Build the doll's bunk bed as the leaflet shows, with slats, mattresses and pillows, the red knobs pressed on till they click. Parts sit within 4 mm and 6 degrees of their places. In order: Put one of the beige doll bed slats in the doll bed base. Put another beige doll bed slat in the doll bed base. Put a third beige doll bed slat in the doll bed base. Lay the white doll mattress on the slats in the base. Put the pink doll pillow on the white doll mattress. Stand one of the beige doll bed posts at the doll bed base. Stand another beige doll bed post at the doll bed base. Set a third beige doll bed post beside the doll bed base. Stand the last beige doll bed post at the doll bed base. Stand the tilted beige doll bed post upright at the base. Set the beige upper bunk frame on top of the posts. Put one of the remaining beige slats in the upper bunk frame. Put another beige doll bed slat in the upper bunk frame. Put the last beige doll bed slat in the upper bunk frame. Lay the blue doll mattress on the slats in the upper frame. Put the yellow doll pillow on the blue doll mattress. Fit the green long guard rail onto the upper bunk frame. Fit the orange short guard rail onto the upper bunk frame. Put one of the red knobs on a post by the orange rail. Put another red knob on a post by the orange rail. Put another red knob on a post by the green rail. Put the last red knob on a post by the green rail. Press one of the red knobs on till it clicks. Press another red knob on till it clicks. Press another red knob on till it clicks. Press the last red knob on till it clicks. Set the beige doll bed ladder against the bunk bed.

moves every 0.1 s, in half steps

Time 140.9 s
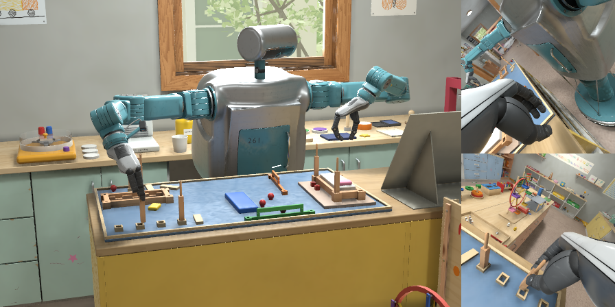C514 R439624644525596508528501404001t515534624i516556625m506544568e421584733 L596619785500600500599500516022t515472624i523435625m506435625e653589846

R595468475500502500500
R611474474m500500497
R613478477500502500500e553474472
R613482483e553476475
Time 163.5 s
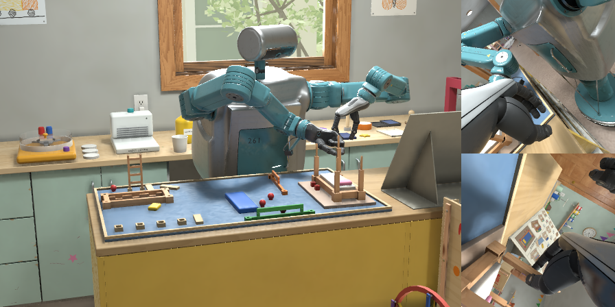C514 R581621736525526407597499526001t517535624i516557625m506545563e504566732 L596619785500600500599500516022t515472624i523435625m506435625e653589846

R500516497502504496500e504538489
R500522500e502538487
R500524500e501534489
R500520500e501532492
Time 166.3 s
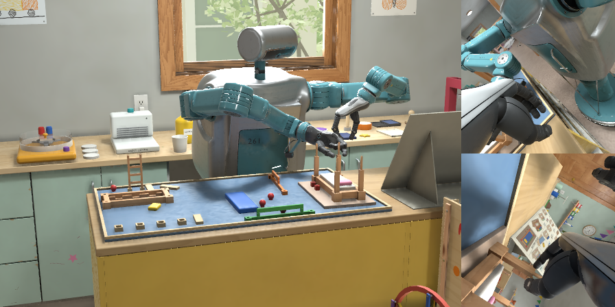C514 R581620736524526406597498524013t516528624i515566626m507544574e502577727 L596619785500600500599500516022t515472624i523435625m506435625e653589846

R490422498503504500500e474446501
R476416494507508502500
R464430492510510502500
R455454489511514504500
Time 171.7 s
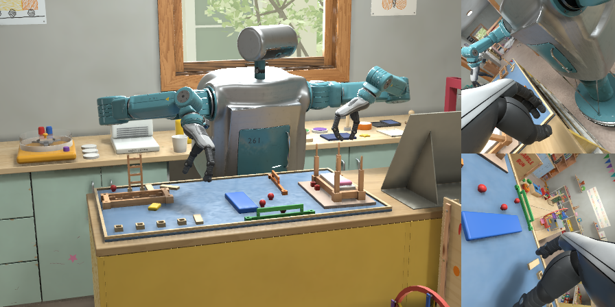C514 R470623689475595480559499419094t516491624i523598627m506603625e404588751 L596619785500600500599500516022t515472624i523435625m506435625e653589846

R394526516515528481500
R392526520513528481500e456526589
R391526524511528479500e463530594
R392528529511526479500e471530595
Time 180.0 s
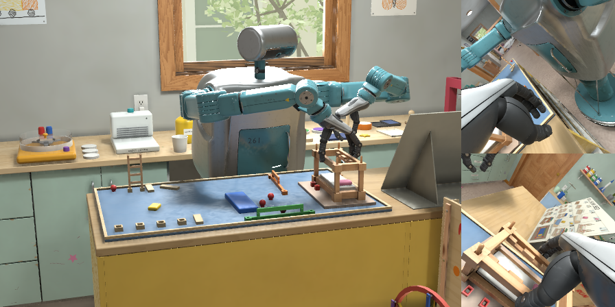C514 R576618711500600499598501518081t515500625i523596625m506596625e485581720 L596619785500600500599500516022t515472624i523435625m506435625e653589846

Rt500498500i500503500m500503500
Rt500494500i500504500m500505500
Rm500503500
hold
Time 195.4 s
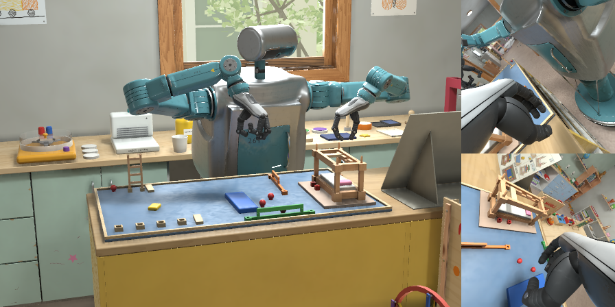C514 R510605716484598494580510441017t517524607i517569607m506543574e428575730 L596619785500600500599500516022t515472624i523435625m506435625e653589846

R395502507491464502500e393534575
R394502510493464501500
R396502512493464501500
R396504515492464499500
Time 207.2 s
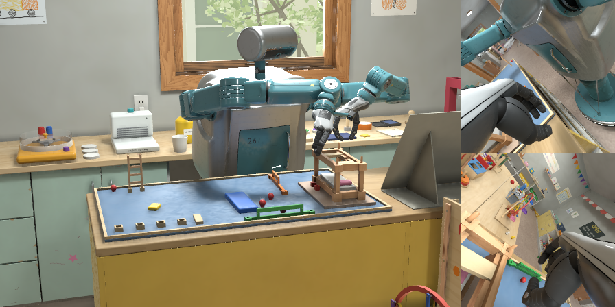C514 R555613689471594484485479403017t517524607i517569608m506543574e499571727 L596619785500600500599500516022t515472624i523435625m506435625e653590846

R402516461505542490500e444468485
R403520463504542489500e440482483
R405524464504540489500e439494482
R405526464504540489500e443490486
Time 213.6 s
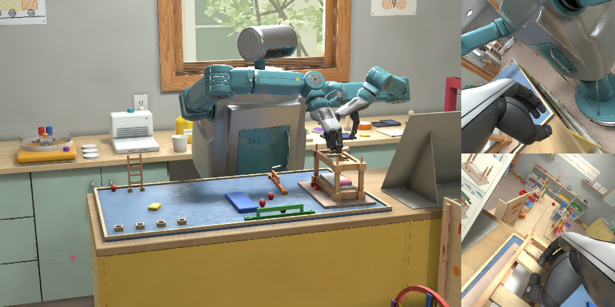C514 R574615711514599504518501402007t518531606i518562608m507545563e490563726 L596619785500600500599500516022t515472624i523435625m506435625e653589846

R499506498495498497500
R499512498490498495500
R498514501492498497500
R500514500
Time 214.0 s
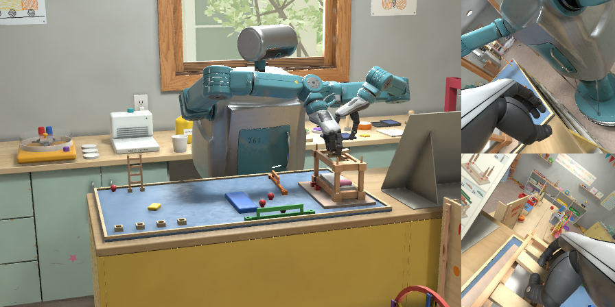C514 R574617711516599499520496402007t518531606i518562608m507545563e489564726 L596619785500600500599500516022t515472624i523435625m506435625e653589846

R497512500
R496512498
R496512498496500511500
R500512500496500522500
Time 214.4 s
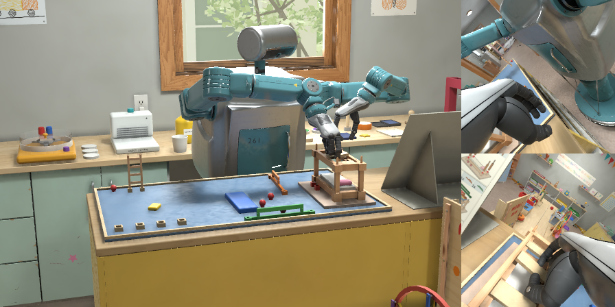C514 R573620710513599498520495402007t518531607i518562608m507545563e489565725 L596619785500600500599500516022t515472624i523435625m506435625e653589846

R504508502496500520500
R503506500498500513500
R500504500
hold
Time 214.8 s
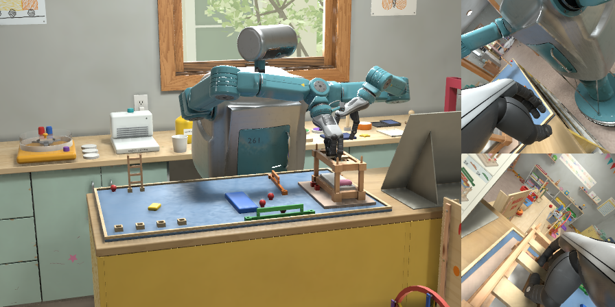C514 R573621710503600497520496402007t518531607i518562608m507545563e494565727 L596619785500600500599500516022t515472624i523435625m506435625e653589846

hold
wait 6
Rt500502499i501495498
Rt500499500i500499500
Ri500501500
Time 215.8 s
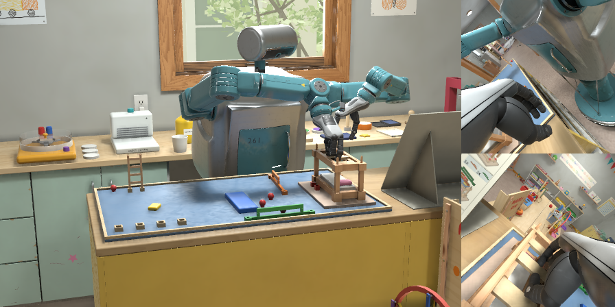C514 R573621710503600497520496402008t518531607i518562608m507545563e494565727 L596619785500600500599500516022t515472624i523435625m506435625e653589846

Rt500498500i500502500
R500502500t500497500i500503500
Rt500496500i500503499
Rt499494502i499505500m500499504
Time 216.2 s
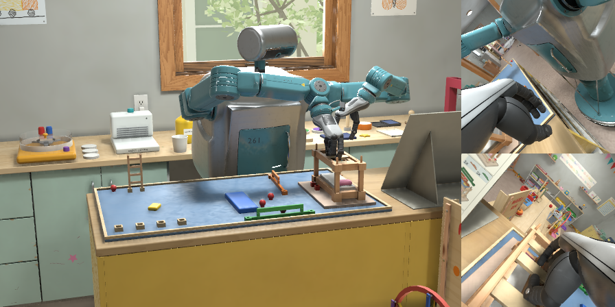C514 R573621710503600497520496402011t518528606i518565608m507545563e494564727 L596619785500600500599500516022t515472624i523435625m506435625e653589846

Rt499494501i499504499m500500506
Rt499495500m500500506
R500504503498500501500m500500506
Rm500500505
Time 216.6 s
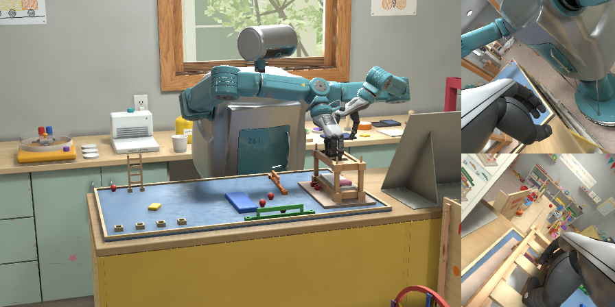C514 R573621710502600497520496402017t517524606i517568607m507544570e494564727 L596619785500600500599500516022t515472624i523435625m506435625e653589846

Rm500499504
hold
R500502500
R498496501m500500501
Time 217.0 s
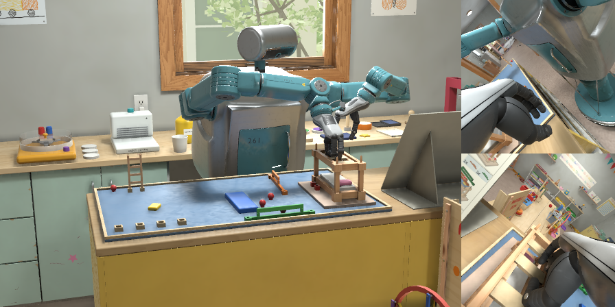C514 R573621710502600496520496402018t517523606i517569607m507543574e494564728 L596619785500600500599500516022t515472624i523435625m506435625e653589846

R497488500
R489470496499492498500t501500500
R471450491500480500500t501503500e449472494
R460446488500472500500
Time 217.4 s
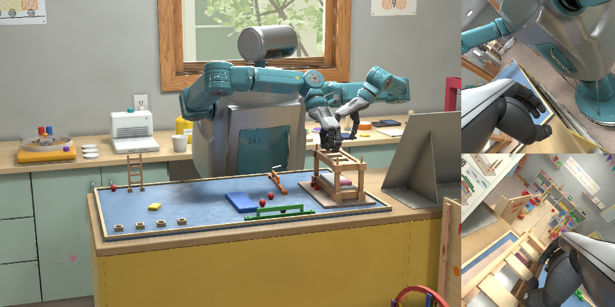C514 R569613709502600496529496404017t517524606i517569607m507543574e489561727 L596619785500600500599500516022t515472624i523435625m506435625e653589846

R456458486501470502500
R464478489501476502500t500501500
R479498494500486500500
R492508497500494500500
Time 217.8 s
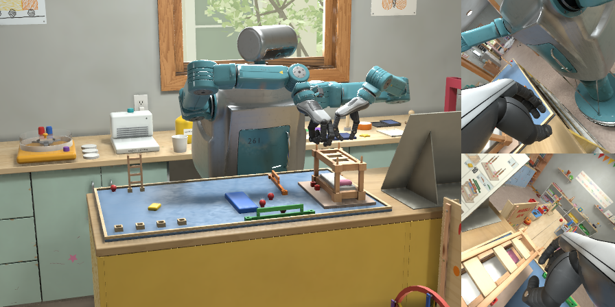C514 R563609707503600497543496410015t517526606i517569607m507543574e478560725 L596619785500600500599500516022t515472624i523435625m506435625e653589846

hold
hold
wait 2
Rt500498504i500503506m499500504
Rt501488513i500515515m499502520
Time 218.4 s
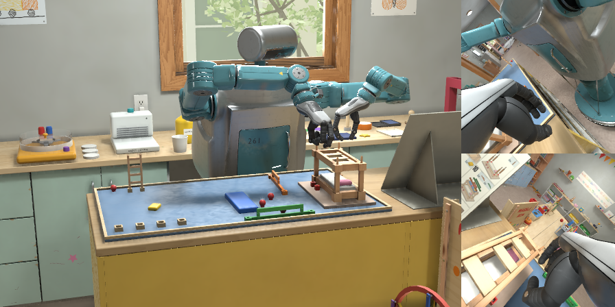C514 R563610707503600497543496410017t517525608i517570611m506543576e477560724 L596619785500600500599500516022t515472624i523435625m506435625e653590846

Rt500478518i503528517m498522542
Rt499468513i505531510m500555545
Rt498473505i505521502m501554531
Ri505509499m502542511
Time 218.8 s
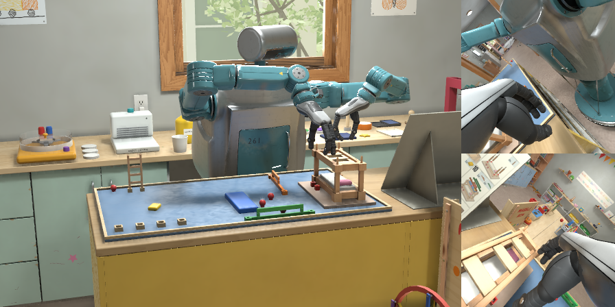C514 R563610707503600497543496410091t516492624i521603625m506593626e477560724 L596619785500600500599500516022t515472624i523435625m506435625e653590846

Rt498493498i503504499m501520500
Ri502502500
hold
Rt500499500
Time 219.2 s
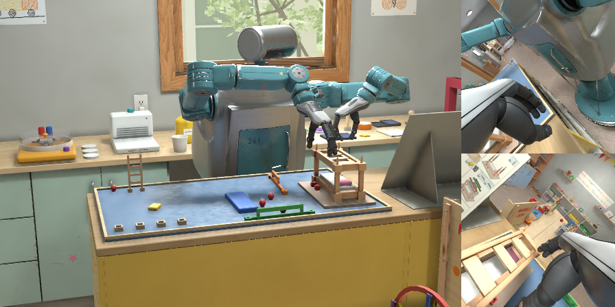C514 R563610707503600497543496410096t515488623i524606624m506606625e477560724 L596619785500600500599500516022t515472624i523435625m506435625e653590846

hold
hold
hold
R494492500500496500500t500504501i500496501m500495500
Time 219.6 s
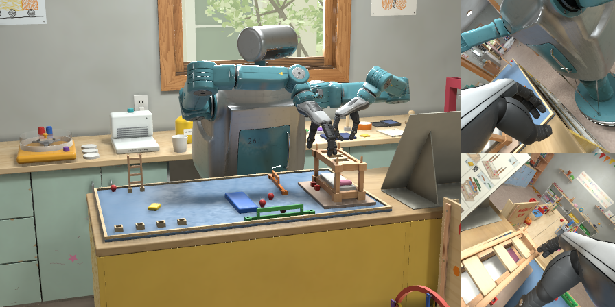C514 R563610707503600497543496410096t515488623i524606624m506606625e477560724 L596619785500600500599500516022t515472624i523435625m506435625e653590846

R486488496500492500500t500509501i500491501m500490500
R468492491500478500500t500511501i500488501m500487500
R449504484501464502500t500510501i500491501m500494501
R429518477501454502500i500498500e402532488
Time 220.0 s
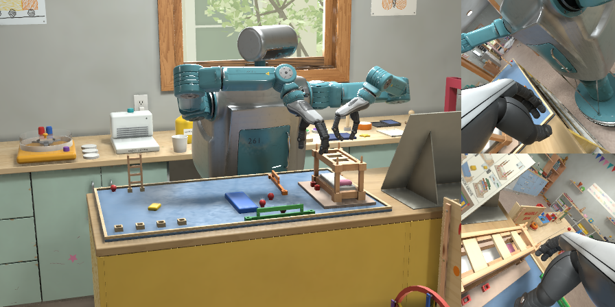C514 R555609705502600498560497420080t515499625i524594626m506595625e467562723 L596619785500600500599500516022t515472624i523435625m506435625e653590846

R419528475501448502500t500502500i500499500m500498500e391540494
R418532476501444502500t500503500i500498500m500496500e395544502
R419536475501444502500i500497500
R418538474501446502500i500501500m500499500
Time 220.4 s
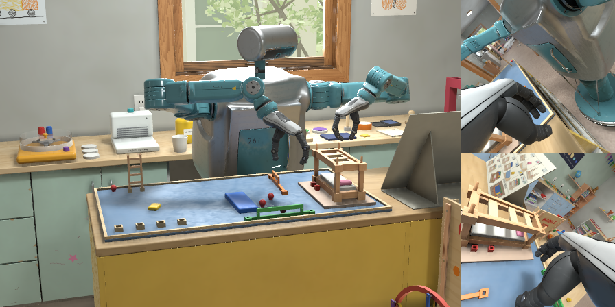C514 R537616700502600499586498450074t515502625i524592626m506592626e445572723 L596619785500600500599500516022t515472624i523435625m506435625e653589846

R418538474500446503500t500507500i500498500m500497500
R419538475500444503500t500499500i500502500m501500500
R421542477500444503500t500504500i500498500m500497500
R419544475500446503500t500498500m500500499
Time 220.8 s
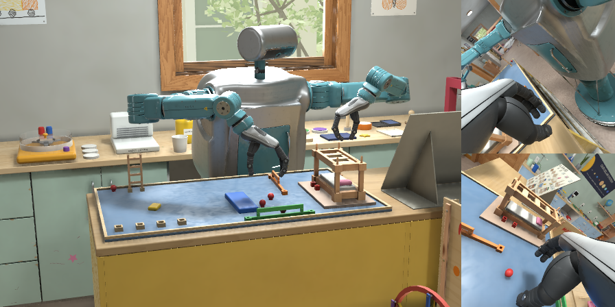C514 R520625695501600500599499487071t515505625i524592626m506590626e432582726 L596619785500600500599500516022t515472624i523435625m506435625e653589846

R422546475500446503500m500500499
R429548477498450501500m500501500
R437548480498456501500e493520504
R457540487498470501500
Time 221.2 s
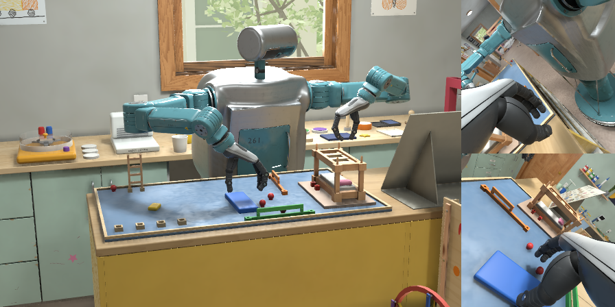C514 R506635690501600500598499521072t515504625i524591626m506591625e428589728 L596619785500600500599500516022t515472624i523435625m506435625e653589846

R478530493498484501500
R492518497
hold
hold
hold
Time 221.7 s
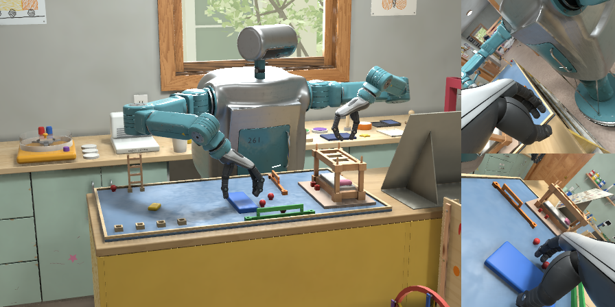C514 R504638689500600499597500525072t515504625i524591626m506591625e428590728 L596619785500600500599500516022t515472624i523435625m506435625e653589846

R500510500501498502500
R500520500
R500522500
R502516499t500501500m500497500
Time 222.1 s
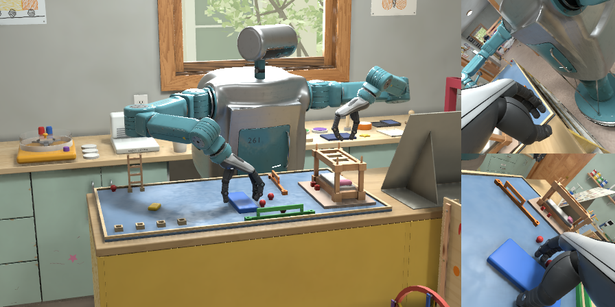C514 R504641689500600500597500526072t515504625i524591626m506591625e429592727 L596619785500600500599500516022t515472624i523435625m506435625e653589846

R502508499t500503500i500497500m500495500
R500504500m500495500
Rt500503500m500495500
Rt500503500i500497500m500495500
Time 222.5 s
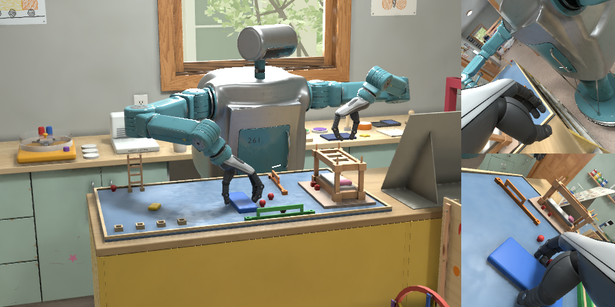C514 R504642689500600500597500526065t515507625i524588626m506585625e429592727 L596619785500600500599500516022t515472624i523435625m506435625e653589846

Rt500503500i500497500m500495500
Rt500503500m500495500
Rt500503500i500497500m500495500
Rt500504500i500497500m500495500
Rt500499500i500497500m500501500
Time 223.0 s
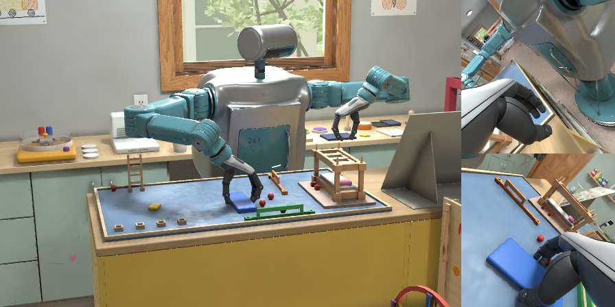C514 R504642689500600500597500526057t516510625i524583626m506580626e429592727 L596619785500600500599500516022t515472624i523435625m506435625e653589846

Ri500496500m500501500
Ri500496500
R501494502i500496500
R504482502i500495500
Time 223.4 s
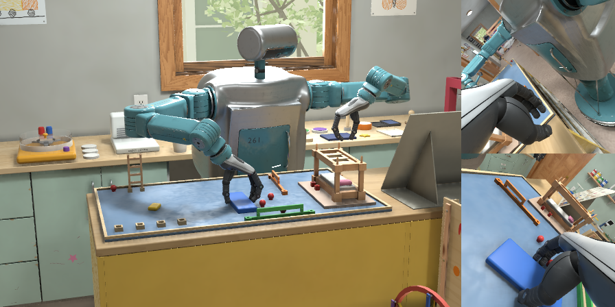C514 R504641690500600500597500526057t515508625i524580626m506581626e429592727 L596619785500600500599500516022t515472624i523435625m506435625e653589846

R517464504i500495500
R538444509t500504499i500498499m500497499
R558434518500502500500t500511499i500497499m500494499e529468485
R575434525t500501500i500497500m500498500e544462480
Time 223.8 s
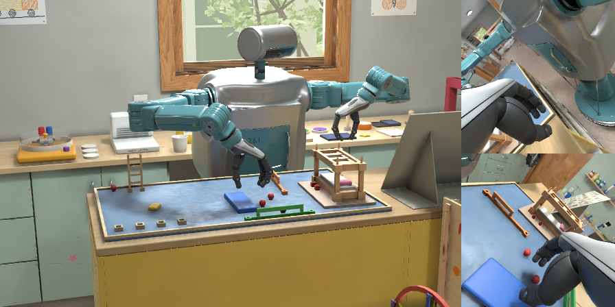C514 R513630692500600500597500525047t515514624i524575625m506577625e433588725 L596619785500600500599500516022t515472624i523435625m506435625e653589846

R585438527500502500500t500504500i500496500m500496500
R590440527500502500500t500504500i500496500m500496500
R590444527500502500500t500505500i500495500m500495500
R593446527500502500500t500505500i500495500m500495500
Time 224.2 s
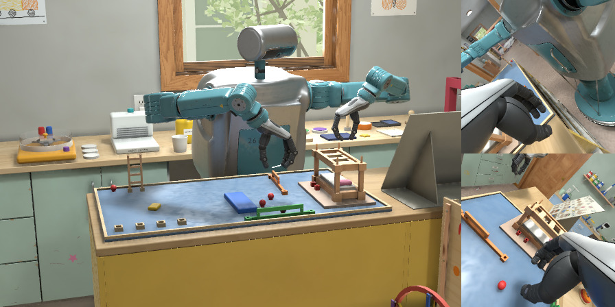C514 R532617698499600500597501524039t516517624i524570625m506573625e445581721 L596619785500600500599500516022t515472624i523435625m506435625e653589846

R595450529t500504500i500496500m500496500e571466490
R595452529499502498500t500504500i500495500m500495500e577464494
R595454529499504498500t500504500i500495500m500495500e581464498
R597458529t499504500m500496500e588468503
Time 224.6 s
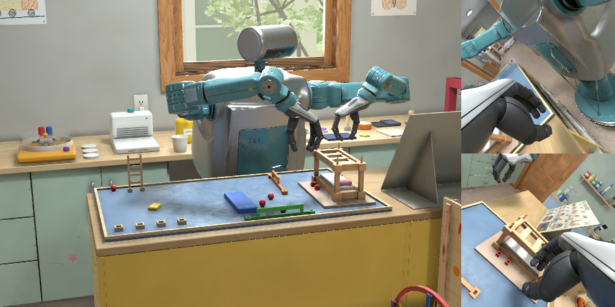C514 R552607704499600500598501522029t516522624i524564625m506567625e462574719 L596619785500600500599500516022t515472624i523435625m506435625e653589846

R599466530500502500500t499504500i500495500m500495500e590474509
R601476531500504500500t500505500i500495500m500495500e590482514
R590494527t500505500i500495500e580492515
R572518522t500505500i500495500m500495500e562502512
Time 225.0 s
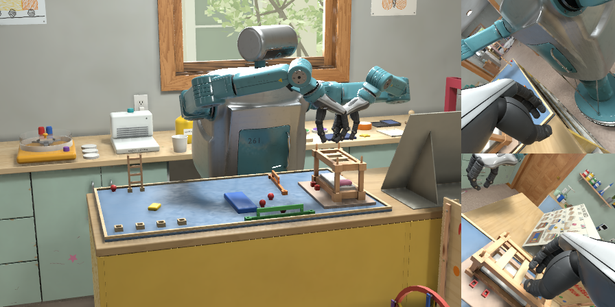C514 R572604710499600500598501520019t515527624i524559625m506562625e481569722 L596619785500600500599500516022t515472624i523435625m506435625e653589846

R547532514t500505500i500495500m500495500
R522534507t500505500i500495500m500495500
R507526502t500505500i500494500m500495500
Rt500505500m500495500
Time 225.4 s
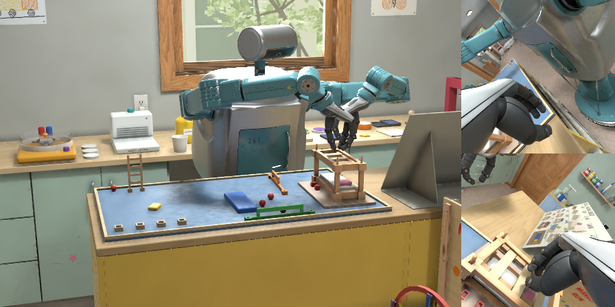C514 R577610711499600500598501520007t515533624i524553626m506556625e487572722 L596619785500600500599500516022t515472624i523435625m506435625e653589846

Rt500505500m500495500
R500500500t500505500m500495500
Rt500505500
R500500500t499500500i500507500m500505500
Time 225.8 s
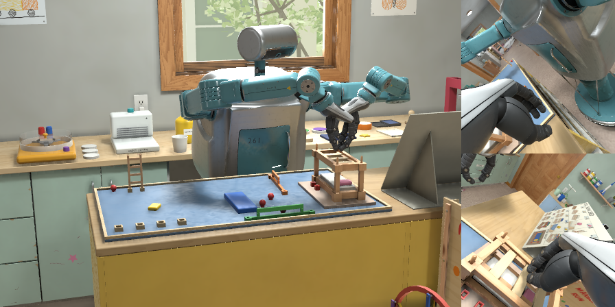C514 R577610711499600500598501520000t515538624i524551626m506551625e487572722 L596619785500600500599500516022t515472624i523435625m506435625e653589846

R497490500t500493500i500512500m500512500
R490480498t500486500i501516500m500517500
R471478491t500483500i500517500m500518500
R449486484t500481500i500518500m500517500
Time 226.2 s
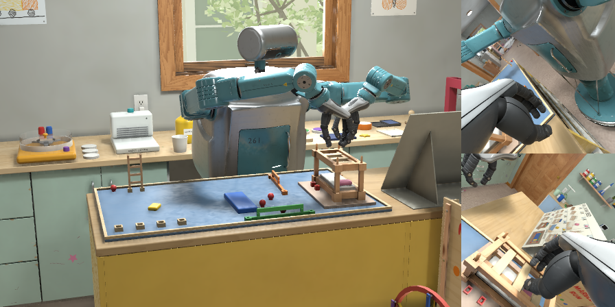C514 R574607711499600500598501520025t515527625i524566626m506567625e484571722 L596619785500600500599500516022t515472624i523435625m506435625e653589846

R426500477t500481500i500519500m500519500e427504487
R412516473502498499500t500482500i500519500m500518500e416510486
R405526471
R405532471500496500500
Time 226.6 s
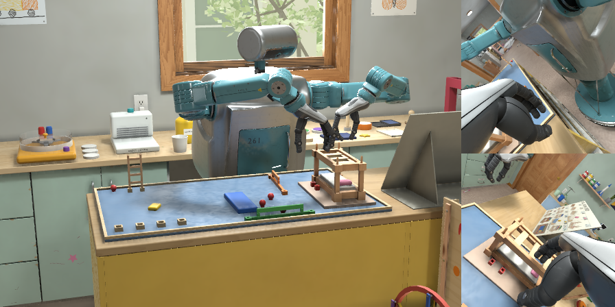C514 R557609705500600500598500521067t515506625i524588626m506588625e467573719 L596619785500600500599500516022t515472624i523435625m506435625e653589846

R407536473
R408540471e423526504
R408542471501498502500e426524509
R410542473e433524511
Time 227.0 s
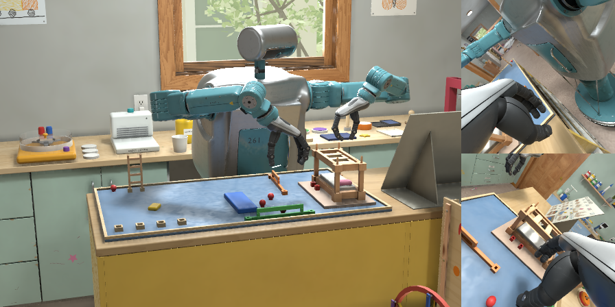C514 R535618699500600500597500523072t515504625i524590626m506590625e450579720 L596619785500600500599500516022t515472624i523435625m506435625e653589846

R410542473501498502500e435526514
R410544473500498500500
R411546474500496500500
R414546475
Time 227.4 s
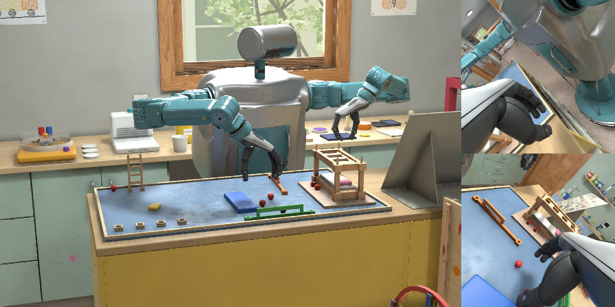C514 R516628693501600500597500525072t515504625i524590626m506590625e436586724 L596619785500600500599500516022t515472624i523435625m506435625e653589846

R422548475
R435548480
R457538487
R478526493e491502505
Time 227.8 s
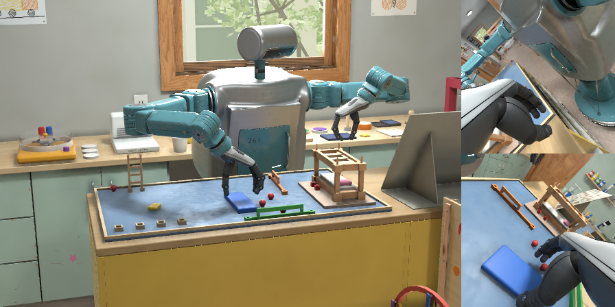C514 R504637690500600500597500525072t515504625i524590626m506590625e429591727 L596619785500600500599500516022t515472624i523435625m506435625e653589846

R492514497
R499504498500498500500
hold
hold
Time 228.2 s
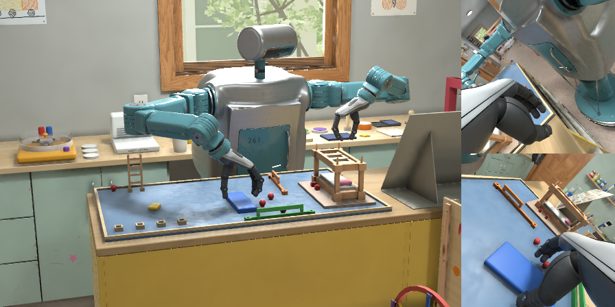C514 R504638689500600500597500526072t515504625i524590626m506590625e429590727 L596619785500600500599500516022t515472624i523435625m506435625e653589846

R500500500
R500506500
R500516500
R500520500
R500518500
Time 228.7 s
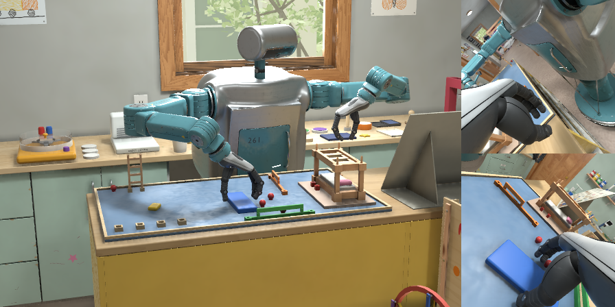C514 R503640689500600500597500526072t515504625i524590626m506590625e429591727 L596619785500600500599500516022t515472624i523435625m506435625e653589846

R500512500t500504500i500496500m500495500
R500508500
Rt500504500i500496500m500495500
Rt500504500i500496500m500495500
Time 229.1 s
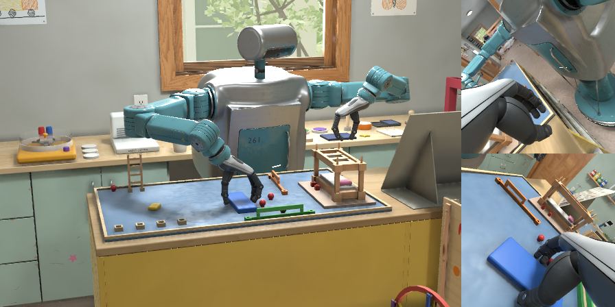C514 R503642689500600500597500526064t515507625i524586626m506585625e429592727 L596619785500600500599500516022t515472624i523435625m506435625e653589846

Rt500504500i500496500m500495500
Rt500504500i500495500m500495500
Rt500504500i500496500m500495500
Rt500499500i500495500m500499500
